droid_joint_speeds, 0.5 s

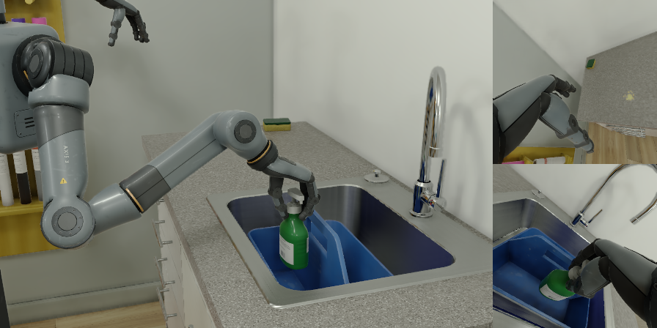R joints -22 20 36 129 22 -78 14, 345 -567 249, 6 -5 -100, 81 -58 8, 18, tips 16 28 124, 25 62 125, 6 63 124, -13 56 121. L joints 102 84 -74 109 -92 77 -130, 528 156 530, 0 0 -100, -100 0 0, 96, tips 17 13 122, 29 -106 123, 6 -107 125, -18 -107 121. Torso joints 738. Camera -530 -1178 716, 72 61 -32, 64 -77 -1

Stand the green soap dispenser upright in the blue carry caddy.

[-0.03, -0.08, -0.07, -0.08, -0.07, 0.15, -0.03, 0.97, 0.000, 0.000, 0.000, 0.000, 0.000, 0.000, 0.000, 0.000, 0.000, 0.000, 0.000, 0.000, 0.00, 0.00, 0.00, 0.00, 0.00, 0.00, 0.00, 0.00, 0.000, 0.000, 0.000, 0.000, 0.000, 0.000, 0.000, 0.000, 0.000, 0.000, 0.000, 0.000, 0.000]
